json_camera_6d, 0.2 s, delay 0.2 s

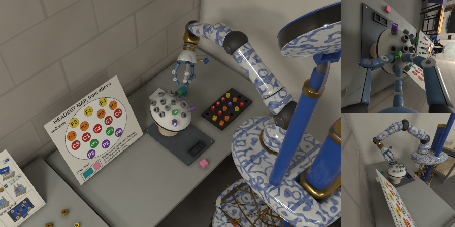R 55 -140 1808, -19 98 2, -77 -14 -62, 27, tips 0 -22 146, 19 10 146, -19 11 147. Base. Camera 2331, -1 -61 -79
{"arm": {"position": [0.055, -0.140, 1.808], "rotation": [0.608, 0.138, -0.782, -0.770, -0.138, -0.623], "gripper": 0.027, "thumb": [0.000, -0.022, 0.146], "index": [0.019, 0.010, 0.146], "middle": [-0.019, 0.011, 0.147]}, "base": [0.000, 0.000, 0.000]}

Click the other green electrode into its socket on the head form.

{"arm": {"position": [0.048, -0.127, 1.812], "rotation": [0.632, 0.006, -0.775, -0.764, -0.161, -0.624], "gripper": 0.027, "thumb": [0.000, -0.022, 0.146], "index": [0.019, 0.010, 0.146], "middle": [-0.019, 0.011, 0.147]}, "base": [0.000, 0.000, 0.000]}
